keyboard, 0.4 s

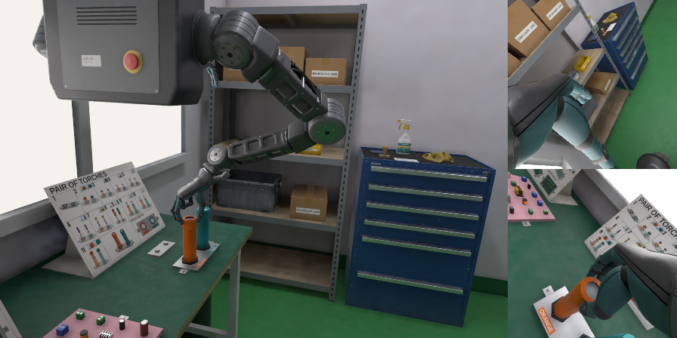R -189 408 1010, 0 100 0, -97 0 -26, 39, tips 15 19 124, 24 72 126, 5 73 125, -10 42 56. L -217 -25 1529, -1 100 0, -77 0 -64, 96, tips 15 12 123, 21 -106 124, 4 -106 125, -13 -107 122. Base. Camera 563, 1 22 97, 100 -4 0

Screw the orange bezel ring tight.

R> a1 w1 e39 x15 ring 0 2 -1
